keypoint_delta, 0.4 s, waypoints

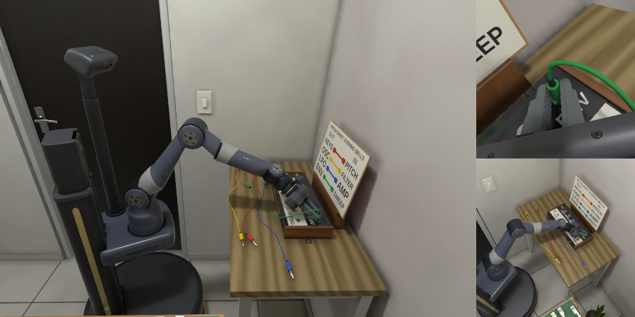R 312 622 765, 72 51 -47, -55 1 -84, 14. Base. Camera 696, 1 46 89, 100 -3 0

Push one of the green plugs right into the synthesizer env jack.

R502514498490505490505505512 B500500500
